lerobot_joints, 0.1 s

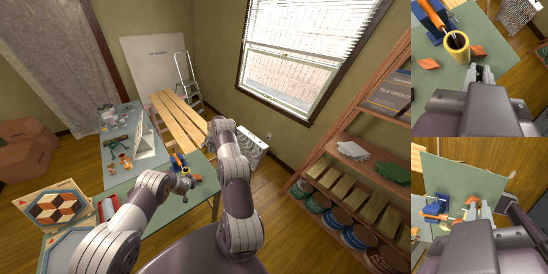R joints 24 58 7 66 0 48 38, 538 -401 1089, 0 0 -100, -88 -47 0, 13. L joints -44 51 36 73 1 -21 -1, 461 -200 1013, 47 -45 -75, -69 -72 0, 18. Torso joints 928. Base. Camera 16 -45 1810, 64 -37 -68, -50 -86 0
{"right_j1.pos": 23.8, "right_j2.pos": 58.1, "right_j3.pos": 7.3, "right_j4.pos": 66.5, "right_j5.pos": 0.0, "right_j6.pos": 47.7, "right_j7.pos": 38.3, "right_grip.pos": 14, "left_j1.pos": -44.3, "left_j2.pos": 50.9, "left_j3.pos": 36.2, "left_j4.pos": 72.8, "left_j5.pos": 1.0, "left_j6.pos": -21.2, "left_j7.pos": -0.7, "left_grip.pos": 19, "t1.pos": 927.9, "forward.pos": 0.0, "left.pos": 0.0, "turn_left.pos": 0.0}

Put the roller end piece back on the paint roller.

{"right_j1.pos": 23.8, "right_j2.pos": 58.1, "right_j3.pos": 7.3, "right_j4.pos": 66.5, "right_j5.pos": 0.0, "right_j6.pos": 47.6, "right_j7.pos": 38.4, "right_grip.pos": 0, "left_j1.pos": -43.7, "left_j2.pos": 43.9, "left_j3.pos": 34.9, "left_j4.pos": 76.7, "left_j5.pos": 1.5, "left_j6.pos": -16.6, "left_j7.pos": -1.1, "left_grip.pos": 0, "t1.pos": 927.9, "forward.pos": -0.1, "left.pos": 0.1, "turn_left.pos": 0.0}
